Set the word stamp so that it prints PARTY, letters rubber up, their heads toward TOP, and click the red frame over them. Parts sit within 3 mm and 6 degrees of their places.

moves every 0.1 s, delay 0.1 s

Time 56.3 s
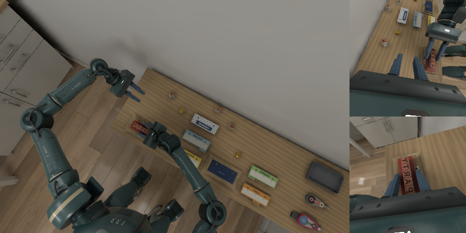C578 R464746290435567537549499587041e538713205 L466724320567565463451500413029e376691288

R500521500
R500501501499500499500
hold
hold
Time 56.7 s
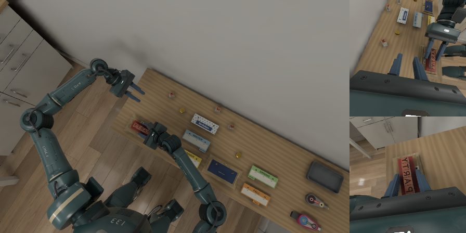C578 R464746290435566537549499587041e539713205 L466725321567565463451500413029e376691288

hold
R500501500499500499500
hold
R500502499499500498511
hold
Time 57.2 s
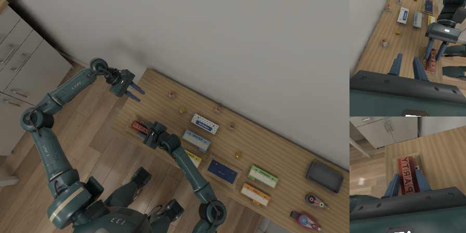C578 R464747290435567537549499587041e538713205 L466725321567565463451500413029e376691288

hold
hold
hold
hold
R499487500
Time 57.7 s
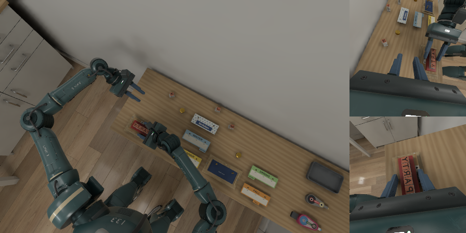C578 R464747290436568536549499587052e538712205 L466725321567565463451500413029e376691288

R500472500499500500518
R503455499
R509447496
R519448489
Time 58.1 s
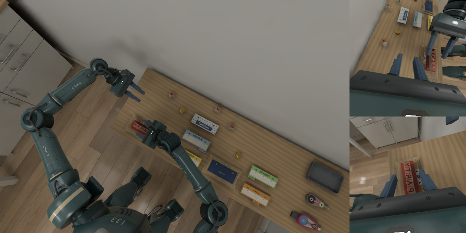C578 R464736290436568536549500587062e539706206 L466725321567565463451500413029e376691288

R528457484499500500500
R526467486
R517476491
R507487495
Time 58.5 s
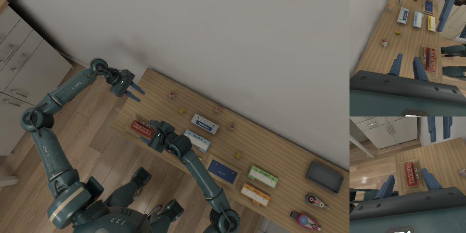C578 R474717284436568535549500587070e547697202 L466725321567565463451500413029e376691288

hold
hold
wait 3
R501501501
hold
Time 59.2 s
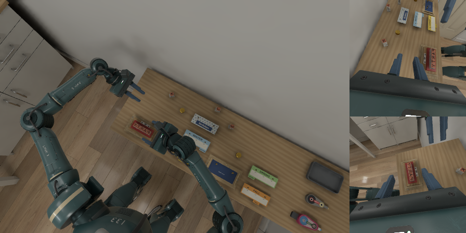C578 R476714283436568535549501587070e548696201 L466725321567565463451500413029e376691288

hold
hold
hold
hold
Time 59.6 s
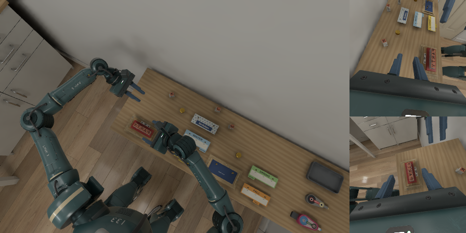C578 R476714283436568535549501587070e548696201 L466725321567565463451500413029e376691288

hold
hold
hold
hold
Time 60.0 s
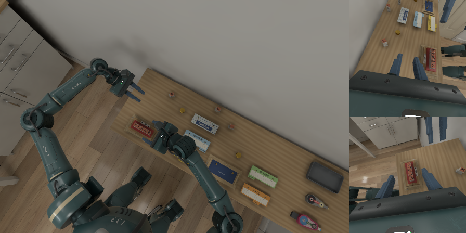C578 R476714283436568535549501587070e548696201 L466725321567565463451500413029e376691288

hold
hold
hold
hold
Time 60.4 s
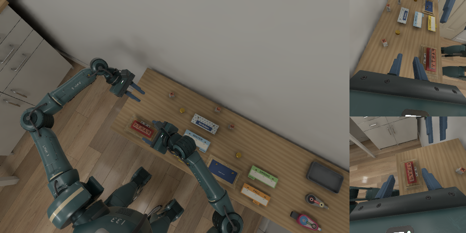C578 R476714283436568535549501587070e548696201 L466725321567565463451500413029e376691288

done
